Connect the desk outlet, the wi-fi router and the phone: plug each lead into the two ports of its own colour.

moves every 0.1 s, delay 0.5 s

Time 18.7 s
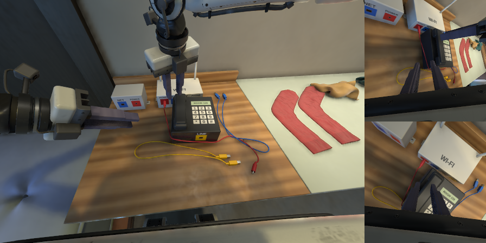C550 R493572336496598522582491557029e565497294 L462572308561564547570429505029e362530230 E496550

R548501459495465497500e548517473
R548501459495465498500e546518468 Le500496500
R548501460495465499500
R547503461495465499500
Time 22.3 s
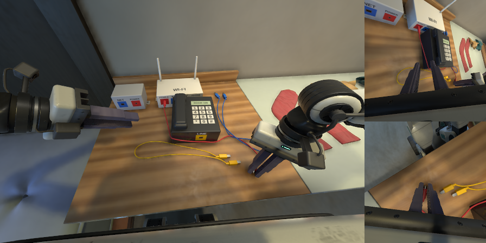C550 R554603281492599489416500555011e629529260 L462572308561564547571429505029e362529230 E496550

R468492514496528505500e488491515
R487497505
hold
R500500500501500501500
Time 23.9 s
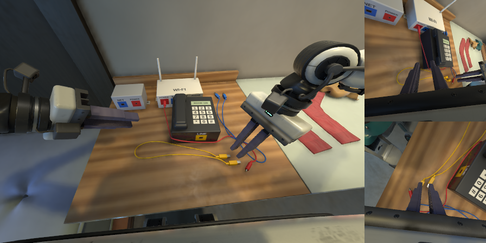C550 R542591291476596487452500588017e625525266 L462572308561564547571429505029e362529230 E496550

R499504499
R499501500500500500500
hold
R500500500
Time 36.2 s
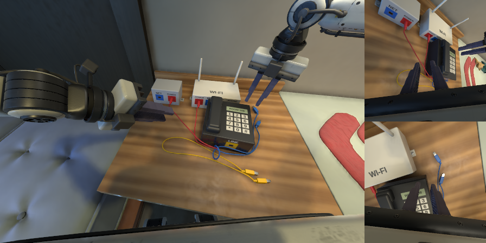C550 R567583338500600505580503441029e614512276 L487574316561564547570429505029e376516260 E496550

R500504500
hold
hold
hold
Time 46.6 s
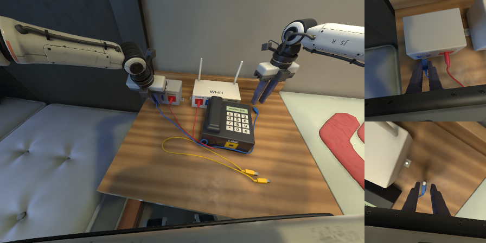C550 R583597356500600500598500518029e608524286 L470599360507591541599500483014e411511287 E496550

hold
hold
L501499508
L500499505502500500500
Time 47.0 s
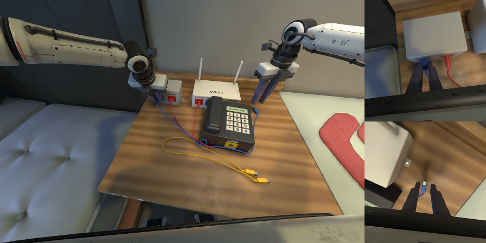C550 R583597356500600500598500518029e608524286 L470599362506591541599500484014e413512288 E496550

L500500502501500500500
L500500500
L500500499
R500501500500500500494
R499505500
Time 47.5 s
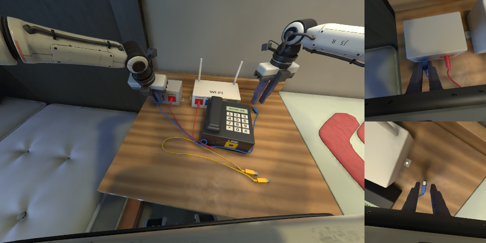C550 R583597356500600500598500518029e608524286 L470599362507591542599500484014e413512288 E496550

R499510499
R499516499
R499519500
R500516500
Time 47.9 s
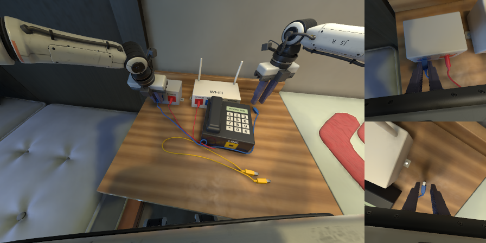C550 R583597356500600500598500518029e608524285 L470599362507590542599500484014e412511287 E496550

R500510500
R500505500
R500502500500500500477 L499500499500500500515
hold
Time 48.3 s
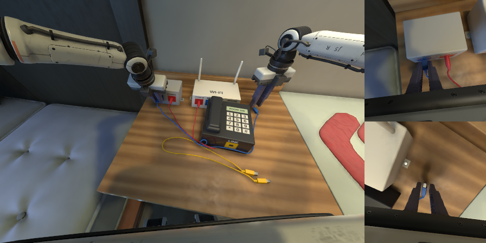C550 R582602356500600500598500518023e608525286 L470599362507590542599500484014e412511287 E496550

hold
hold
hold
L500499500
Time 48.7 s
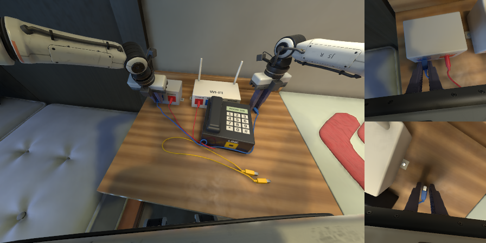C550 R582607356500600500598500518014e608527286 L470599362507590542599500484014e412511287 E496550

R500499500 L500499500
R500495499 L500495498
R500490498 L500490495
R499484491 L501483490500499496500
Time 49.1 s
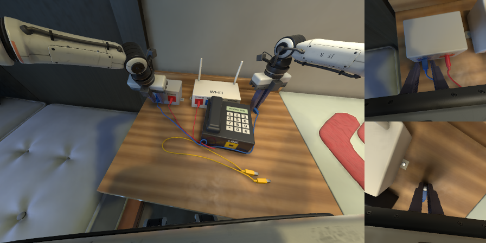C550 R582606356500600500598500518012e608528286 L470599362507590542599500484029e412511287 E496550

R497480481 L503476485499498492500
R494479467500500501500 L508473475499497485500e472489481
R492481455 L514476465499496479500
R491483447499501501500 L520480456498495474500
R491485443e524498466 L523484450497495471500
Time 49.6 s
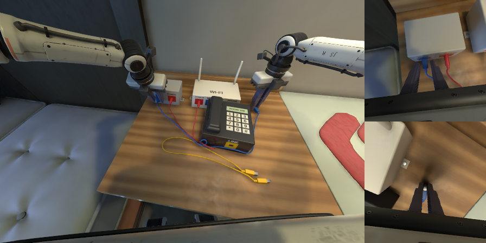C550 R582604356500600500598500518012e608527286 L470597360507590542599500484029e411510287 E496550

R491486442498501501500e522500465 L524486447496495470500e460514470
R489487442498501502500e519504467 L525486446495496470500
R486488444498501502500e516506470 L523486449495497472500
R481490446498501503500e512507475 L519487456495497476500
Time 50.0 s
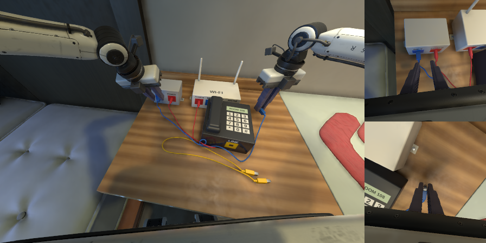C550 R580596342499600501598501518012e617523276 L474586350524587542597479488029e399506278 E496550

R472495450498501504500e507504484 L514491468495498482500
R464499454498501505500 L509495479497500489500
R457501462498501506500 L505498490498500495500
R451502471498501507500 L502500497499500498500
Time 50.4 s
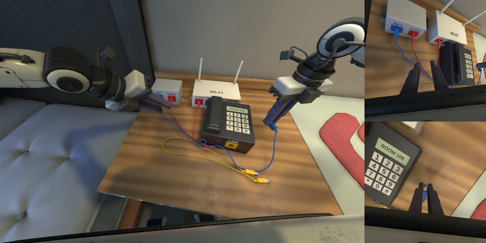C550 R576589317498600501599502516012e628524261 L484579327557571542579438497029e381512265 E496550

R445503483498501508500
R441503493498501509500e479482536 L499501501
R438502501499501510500e473481539
R437502508499501510500
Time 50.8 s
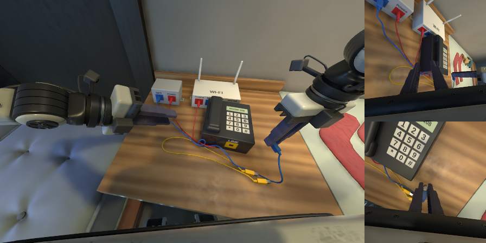C550 R564586295493600500599507515012e631526253 L490574312573555540559419504029e373521257 E496550

R437501512499501511500
R438500515499502512500
R441498520499502512500
R445495527499501513500e472503524
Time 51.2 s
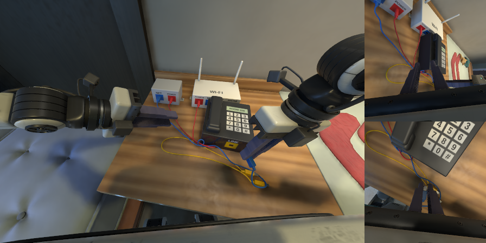C550 R541587286483598499598517513012e625520265 L491574311574554540557418505029e372522257 E496550

R457492536498501513500
R470489543499502513500
R485488545499502512500
R496488543499501509500
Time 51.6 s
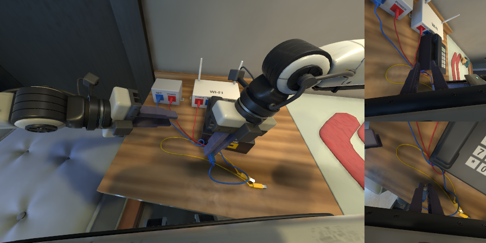C550 R515588291469595498594531511012e610516282 L490574311574554540557418505029e372522257 E496550

R501491534500501507500
R502494522500501504500
R501497510
hold
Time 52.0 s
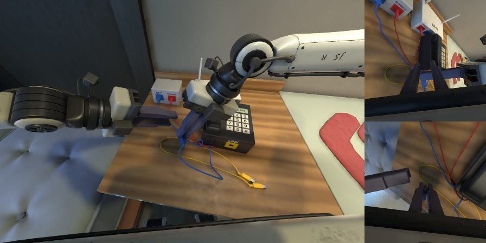C550 R496584305452588496587548508012e601519290 L491574311574554540557418505029e372521257 E496550

hold
R500500500
L501501500
L505504502
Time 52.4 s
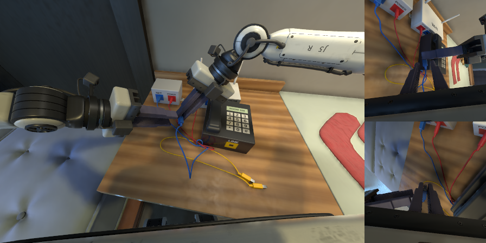C550 R495580320443582495582557506012e602524290 L490574311574554540557418504029e372522257 E496550

L509507504501499500500
L514509507
L516511508501499500500
L513509506
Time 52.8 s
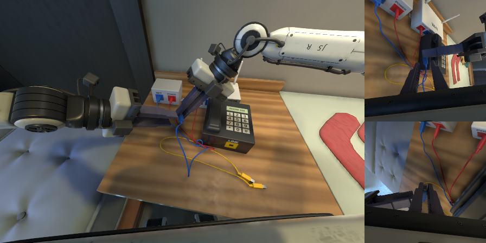C550 R495580321443582496582557506012e602524291 L490574311574554540557418505029e372522257 E496550

L508505504500500500471
L504502502500500500500
hold
hold
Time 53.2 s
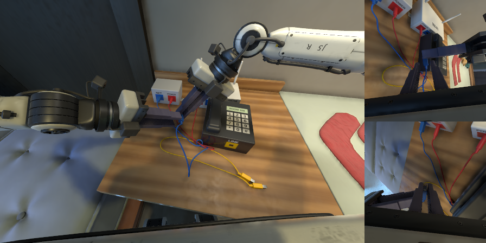C550 R496580321443582496582557506012e602524291 L494577313574554541557418504029e375524262 E496550

hold
hold
R500500500500500500517
hold
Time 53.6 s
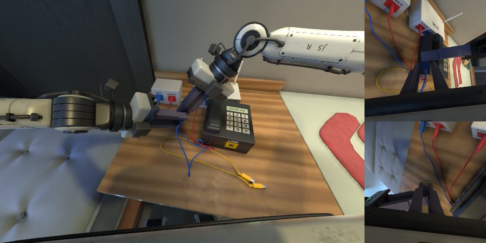C550 R495580321443582496582557506012e602524291 L499580315574554541557418504029e378528267 E496550

hold
hold
hold
hold
hold
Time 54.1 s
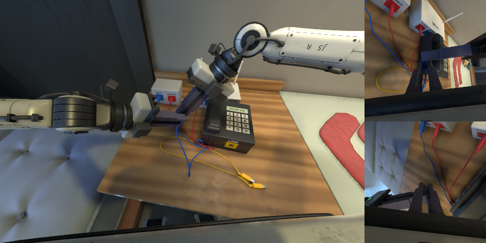C550 R495580321443582496582557506012e602524291 L499580315574554541557418504014e378528267 E496550

R502496501
R506491503
R511484505501499500500 L497499501500500502500
R515478507503497498540 L494499503499499504500
R520472512507493495540 L490500508498498509500
R524469518511488492540 L485501515498498514500
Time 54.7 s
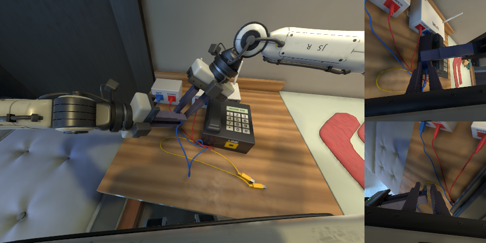C550 R495580321443582496582557506029e602524291 L499580315574554541557418504014e378528267 E496550

R530473524514482489540 L483503522497498520500e523458510
R535480530517478486540 L481505527496497524500e532458515
R540490536517477484540 L480505529496496525500e536464516
R542497539516476484535 L480504528496496525500e539474518
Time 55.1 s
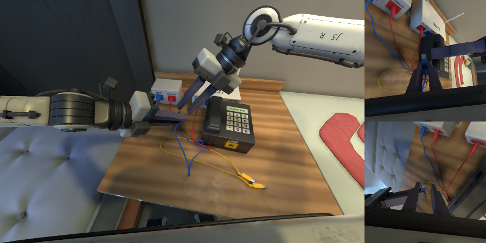C550 R500573323444583496582556509029e603522289 L497580316572556541560420505014e378525267 E496550

R544501540514474483500 L480503528496496526500e540480518
R545503540513474482500 L480503528496497525500e544485518
R543507539512474481500 L481502526496497523500
R540512536511474481500 L483501523497497520500
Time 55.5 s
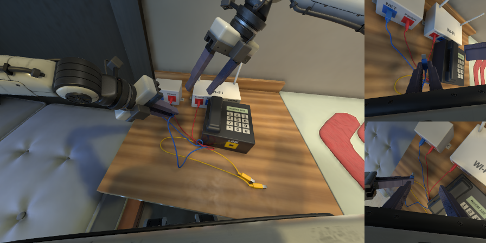C550 R513562333458591502583538541085e601515289 L490581325552575541579440510014e388509271 E496550

R533521530508476482500e493501504 L487501517499498515500
R526528524506479484500 L492500511500499510500
R516529516505485488500 L496500505500499505500
R509526509503491493500
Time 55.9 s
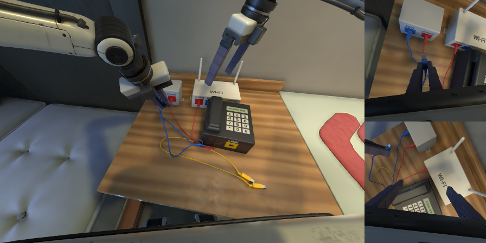C550 R532561351480597511566506575120e597513291 L481583337517592536595475518014e406500279 E496550

R504518504 L500500500
R501511501
R500505499500500499500
hold
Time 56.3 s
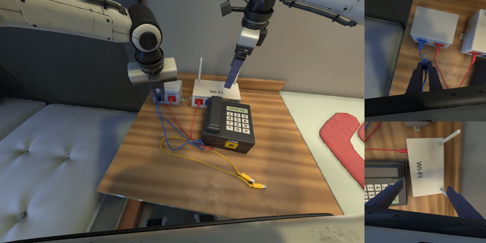C550 R547570364500598519533482593120e593514293 L475583345493594534598499521014e419499284 E496550

R499500500
hold
hold
R499504500
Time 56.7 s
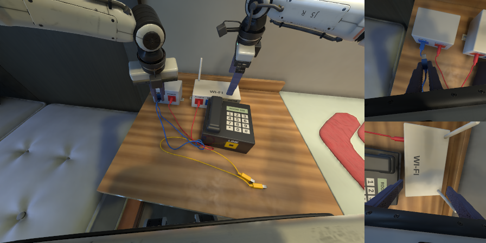C550 R550578367505597522524478595120e594517294 L475583345492594533598500522014e420499284 E496550

R499509499
R499514499
R500517500
R500517500
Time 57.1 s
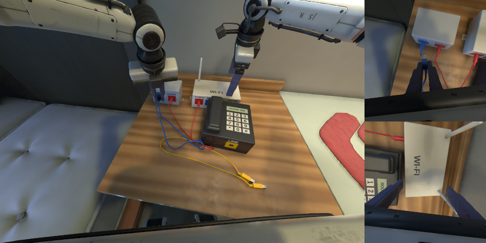C550 R550579366506597522523478595120e594517294 L475583345492594533598500522014e419499284 E496550

R500514499
R499509495
R498505491
R496505484
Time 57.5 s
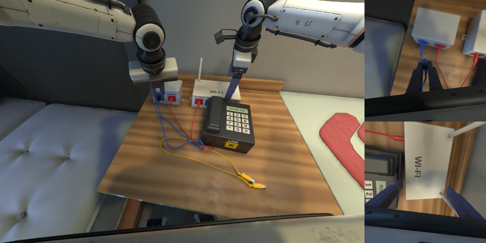C550 R549583366506597522523478595120e594519294 L475583345492594534598500522014e419499284 E496550

R494505478
R493506471497500501500
R491506466
R489507462
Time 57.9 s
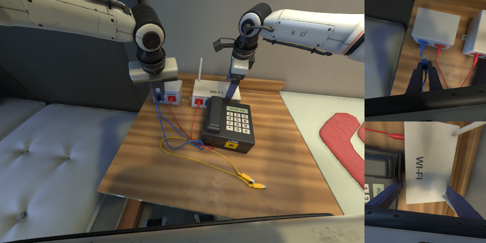C550 R549587366506597523524477594118e595521294 L475583345492594533598500522014e419499284 E496550

R488509460
R488510459
R491507467
R491508469
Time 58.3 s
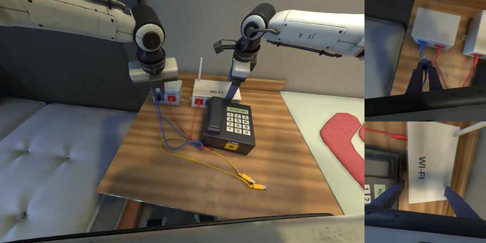C550 R549586362506596528524472593110e598520291 L475583345492594533598500522014e419499283 E496550

R492505473
R493496479e498495500
R494486484e495490501
R495474486
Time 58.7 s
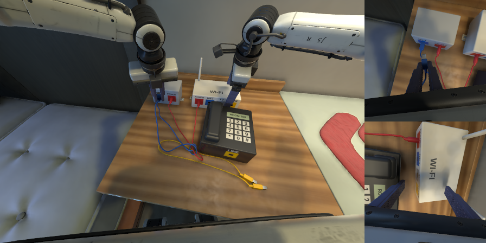C550 R547586355506596528524471593110e601519289 L475583345492594533598500522014e419499283 E496550

R496468486
R497471488
R497479490
R498489495
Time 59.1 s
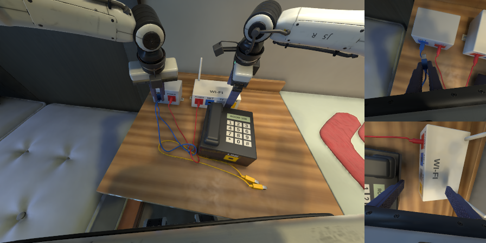C550 R546583352506596526524473593116e602518288 L475583345492594533598500522014e419499283 E496550

hold
hold
hold
R500504499499500500460
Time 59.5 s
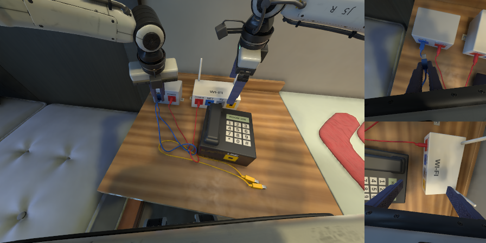C550 R545572348505597523524477594120e601514288 L475583345492594534598500522014e420499284 E496550

R500508497498500500460
R499513496498500500460
R498517495497500501500
R498519495496500501460
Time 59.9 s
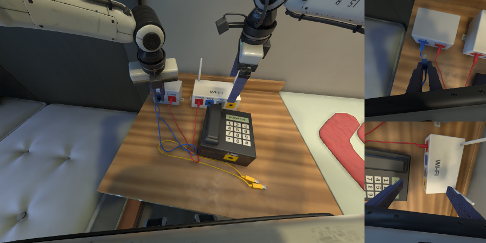C550 R545571347505597522524477594120e601512288 L475583345492594533598500522014e419499284 E496550

R498519495496500501460
R498520495497500501460
R498522496497500501460
R499523496496501501460
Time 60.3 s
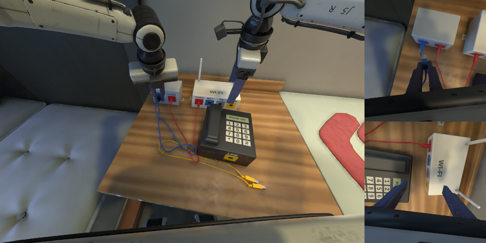C550 R544575346505598519524480595087e601514288 L475583345492594533598500522014e420499284 E496550

R499522496496501501460
R499519495497500501460
R498523492
R499523493500500500500e504505498
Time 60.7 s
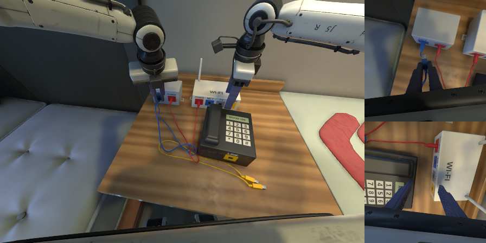C550 R543584344503599514524486596062e601518289 L475583345492594534598500522014e420499284 E496550

R500522497e503502498
R500522494e504504498
R498522489e505507498
R497521486
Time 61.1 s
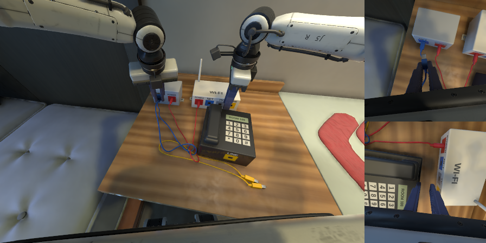C550 R542588341502600508525492597015e601521292 L475583346492594534598500522014e420499285 E496550

R496520485
R497514488
R498505491
R499490493
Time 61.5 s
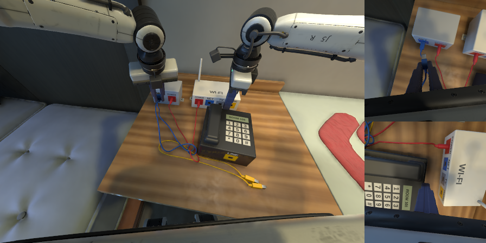C550 R542588339502599510525490596000e602519290 L475583346492594534598500522014e420499285 E496550

R499474496
R499470500
R499479498
R500489498
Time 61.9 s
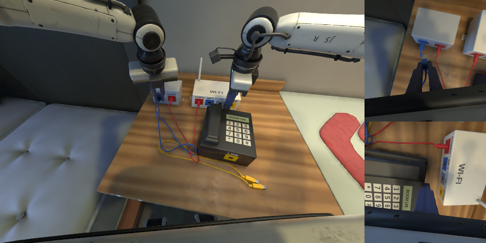C550 R542587338503599512525488596000e603518289 L475583345492594533598500522014e419499284 E496550

hold
hold
hold
hold
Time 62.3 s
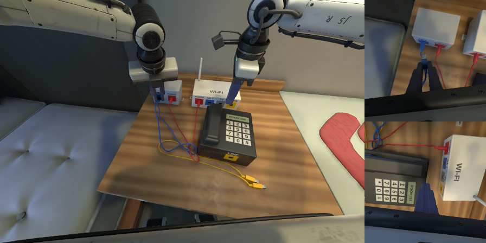C550 R541578336502600509525491596000e602516288 L475583346492594534598500522014e419499284 E496550

R502501502500508501540
R504500504499518501540
R507500506498529502540
R509500508498538503540e499497500
R510500509498542503540e499495499
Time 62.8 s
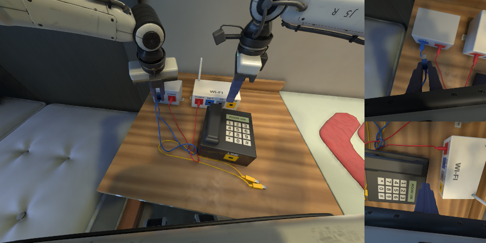C550 R541576335502600508525491596000e602515288 L475583345492594534598500522014e419499284 E496550

R509499510498543503540
R509501509498543502524
R509504508498542501500
R506513504498539501500
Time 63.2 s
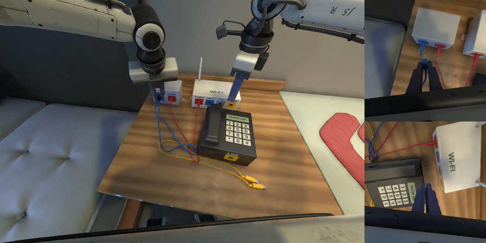C550 R544577338502600506556494583016e602515288 L475583345492594533598500522014e420499284 E496550

R503523501499535500500
R501529499500529500500
R500531498500522500500
R500530497500512500500
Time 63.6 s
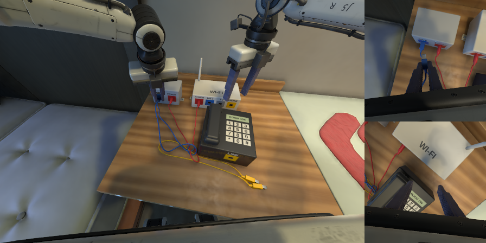C550 R548577342500600501595499531069e601514288 L475583345492594533598500522014e419499284 E496550

R499527496500504500500e502508501
R498521495e502505500
R497514493501499500500e502502499
R496508491500498500500e502502499
